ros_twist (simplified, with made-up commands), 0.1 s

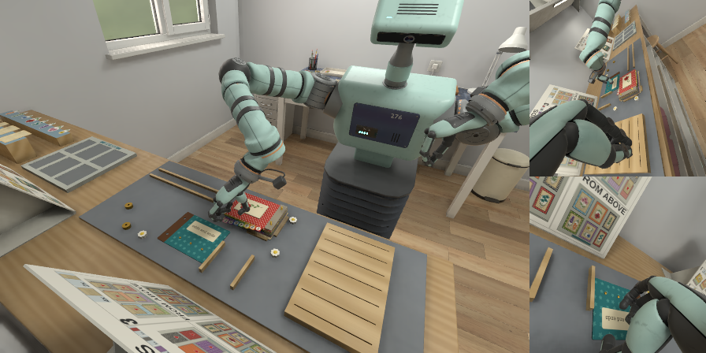R 621 -248 893, 0 0 -100, 81 -58 0, 24, tips 13 14 90, 13 65 92, 5 36 62. L 384 127 1053, 0 0 -100, -54 84 0, 0, tips 12 -34 104, 18 -42 105, 4 -41 105. Base. Camera 979 37 1345, -72 -38 -58, -48 88 2

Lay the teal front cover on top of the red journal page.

right_twist: {linear: {x: 0.075, y: -0.067, z: 0.004}, angular: {x: 0.02, y: -0.02, z: 0.71}}
right_gripper: {position: 0.024}
right_thumb: {thumb_x: 0.000, thumb_y: 0.000, thumb_z: 0.000}
right_index: {index_x: 0.000, index_y: 0.000, index_z: 0.000}
right_middle: {middle_x: 0.000, middle_y: 0.000, middle_z: 0.000}
left_twist: {linear: {x: 0.000, y: 0.000, z: 0.000}, angular: {x: 0.00, y: 0.00, z: 0.00}}
left_gripper: {position: 0.000}
left_thumb: {thumb_x: 0.000, thumb_y: 0.000, thumb_z: 0.000}
left_index: {index_x: 0.000, index_y: 0.000, index_z: 0.000}
left_middle: {middle_x: 0.000, middle_y: 0.000, middle_z: 0.000}
cmd_vel: {linear: {x: 0.000, y: 0.000}, angular: {z: 0.00}}
